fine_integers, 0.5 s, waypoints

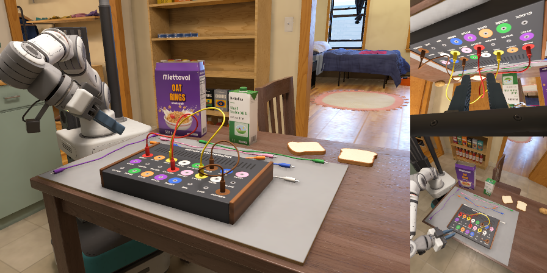R 709 -206 197, 11 73 -67, -99 6 -10, 22. Base. Camera 1381 -498 392, -74 61 -30, 64 77 -3
70871,-20585,19664,-16880,17091,6384,2213,0,0,0

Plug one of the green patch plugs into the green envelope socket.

72753,-6515,27606,-22425,14615,1755,2213,-19,0,0
